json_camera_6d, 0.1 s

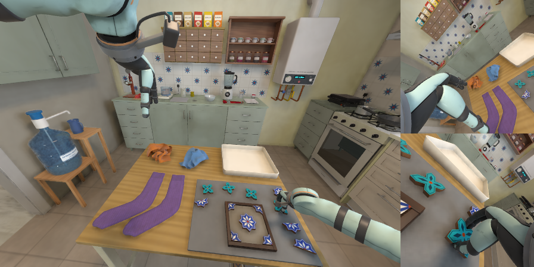R 380 344 635, -2 88 48, 29 -46 84, 35, tips 13 16 104, 17 62 105, 4 64 105. L -116 -65 309, -2 88 48, 13 48 -87, 81, tips 13 10 103, 18 -89 104, 3 -90 105. Base. Camera 622, 2 -87 -48
{"right": {"position": [0.380, 0.344, 0.635], "rotation": [-0.958, -0.153, 0.243, 0.287, -0.458, 0.841], "gripper": 0.035, "thumb": [0.013, 0.016, 0.104], "index": [0.017, 0.062, 0.105], "middle": [0.004, 0.064, 0.105]}, "left": {"position": [-0.116, -0.065, 0.309], "rotation": [0.991, -0.046, 0.128, 0.135, 0.481, -0.866], "gripper": 0.081, "thumb": [0.013, 0.010, 0.103], "index": [0.018, -0.089, 0.104], "middle": [0.003, -0.090, 0.105]}, "base": [0.000, 0.000, 0.000]}

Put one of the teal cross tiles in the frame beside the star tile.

{"right": {"position": [0.381, 0.342, 0.634], "rotation": [-0.958, -0.153, 0.243, 0.287, -0.457, 0.842], "gripper": 0.020, "thumb": [0.014, 0.031, 0.101], "index": [0.017, 0.053, 0.103], "middle": [0.004, 0.058, 0.104]}, "left": {"position": [-0.116, -0.065, 0.310], "rotation": [0.991, -0.047, 0.128, 0.135, 0.481, -0.867], "gripper": 0.081, "thumb": [0.013, 0.010, 0.103], "index": [0.018, -0.089, 0.104], "middle": [0.003, -0.090, 0.105]}, "base": [0.000, 0.000, 0.000]}
